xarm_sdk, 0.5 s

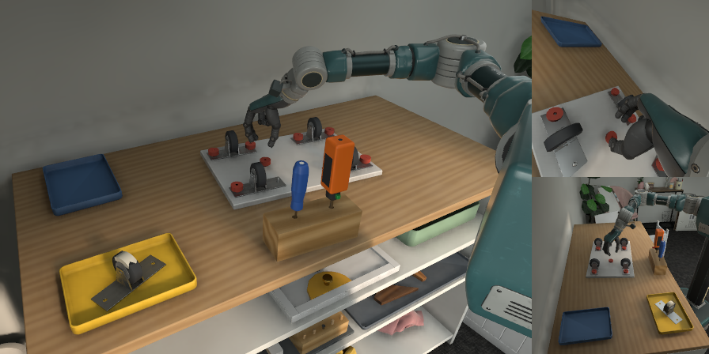R 622 -244 102, 0 5 -100, 100 -2 -1, 38, tips 15 21 124, 24 73 125, 6 73 125, -10 40 66, -21 39 59. Base. Camera 128 501 557, 46 -71 -54, -83 -55 3
arm.set_servo_cartesian([621.7, -244.0, 101.6, -179.7, -3.1, 88.6])
arm.set_gripper_position(333)
arm.move_thumb(14.5, 20.6, 124.2)
arm.move_index(23.7, 73.1, 125.1)
arm.move_middle(6.1, 73.2, 125.0)
arm.move_ring(-9.8, 40.2, 65.9)
arm.move_little(-21.0, 38.7, 59.2)
base.move(0.0, 0.0, 0.0)

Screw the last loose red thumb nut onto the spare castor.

arm.set_servo_cartesian([624.2, -261.2, 98.8, -179.6, -5.0, 91.8])
arm.set_gripper_position(336)
arm.move_thumb(14.7, 20.9, 124.3)
arm.move_index(23.7, 73.4, 125.1)
arm.move_middle(6.1, 73.3, 125.0)
arm.move_ring(-9.8, 40.2, 65.7)
arm.move_little(-20.6, 38.7, 59.2)
base.move(0.1, 0.1, 0.0)
